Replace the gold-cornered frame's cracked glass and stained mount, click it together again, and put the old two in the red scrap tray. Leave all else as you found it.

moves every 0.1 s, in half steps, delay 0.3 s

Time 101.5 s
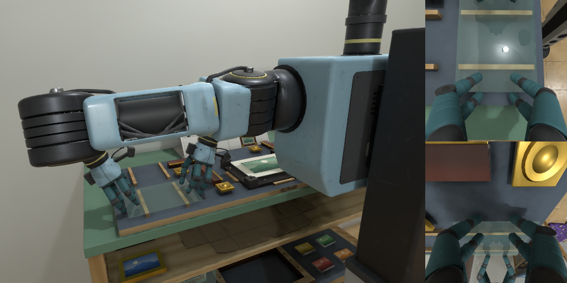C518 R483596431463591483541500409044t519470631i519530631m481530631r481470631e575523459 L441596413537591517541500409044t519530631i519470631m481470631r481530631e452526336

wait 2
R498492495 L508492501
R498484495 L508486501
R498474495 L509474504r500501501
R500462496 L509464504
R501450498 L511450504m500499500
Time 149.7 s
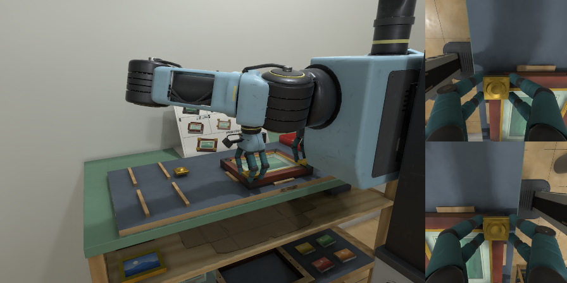C518 R579591461499600501541501409038t518473631i519527631m481527631r481473631e648509483 L529590438502600502460499592038t518527631i519473631m481473631r481528631e468517393

Rt500503499i500494499m500494499r500506499 Lt500497499i500506499m500506499r500494499
R501502498t500499500i500501500m500501500r500499500 Lt500501500i500499500m500499500r500501500
Rt500497500i500503500m500503500r500497500 L501500498t500503500i500497500m500497500r500503500
Ri500503500m500503500
hold
Ri500501500r500499500 Li500499500
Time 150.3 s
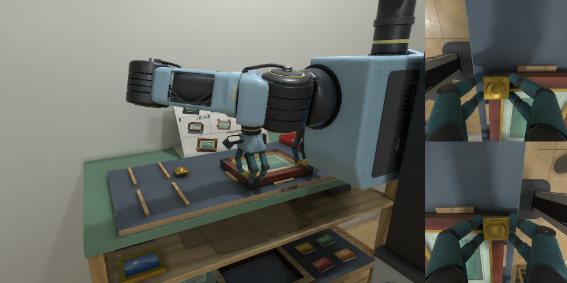C518 R579591461499600501541501409042t518471631i519529631m481529631r481471631e648510483 L529591438502600502460499592042t518529630i519471631m481471631r481530631e468518393

R501492498t500499500r500499500 L501494498497500501500
R501486498500502500500 L503486499t500501500
R501480498498502499500r500499500 L503480499497500503500m500499500
R501480498499502497500 L502480501
L502484501t500500501i500499500r500501500
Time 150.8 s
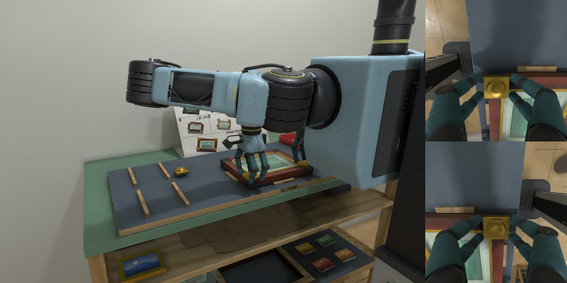C518 R579591461499600500541501409045t518469631i519531631m481531631r481469631e648509483 L529591438501600501460499592045t518531630i519469631m481470631r481531631e468517394

R501492498 L500492500499500502500m500499500
hold
Rt500505500i500494500m500494500r500506500 Lt500494500i500506500m500506500r500494500
Rt500511500i500488500m500488500r500512500 Lt500488500i500512500m500512500r500488500
Rt500511500m500488500r500512500 Lt500488500i500512500m500512500
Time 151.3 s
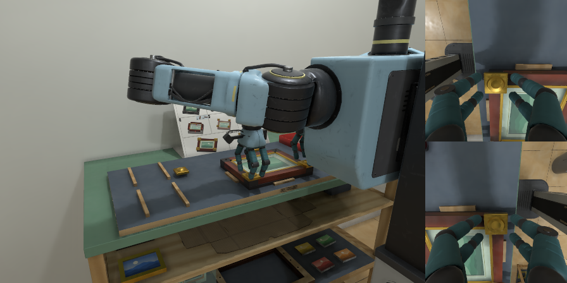C518 R579588461500600500540500408046t518469631i519531631m481531631r481469631e648508483 L529588439500600500460500592046t518531631i519469631m481469631r481531631e469516394

Rt500501500i500497499m500496499r500503499 Lt500498499i500503499m500504499r500497499
Rt500506499i500490497m500489497r500511497 Lt500493498i500511497m500511497r500489497
Rt500502500i500497499m500496499r500503499 Lt500497499i500503499m500504499r500497499
Rt500508498i500489497m500489497r500511497 Lt500491498i500511497m500511497r500489497
Rt500501501i500501502m500502502r500499502 Lt500489496i500516494m500516494r500485494
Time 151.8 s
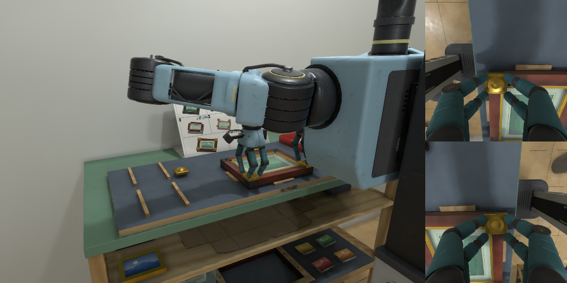C518 R579588461500600500540500408027t518477631i519521630m481521631r481479631e648508483 L529588439500600500460500592026t518521631i519479631m481479631r481522631e469516394

Rt500503500i500497500m500496500r500504500 Lt500500501i500500501m500501501r500500501
Rt500497501i500504502m500504502r500496502 Lt500506502i500493503m500492503r500507503
Rt500499501m500503501r500497501 Lt500508503
R503504499m500504501 L503504499
R503510499 L503510499r500502501
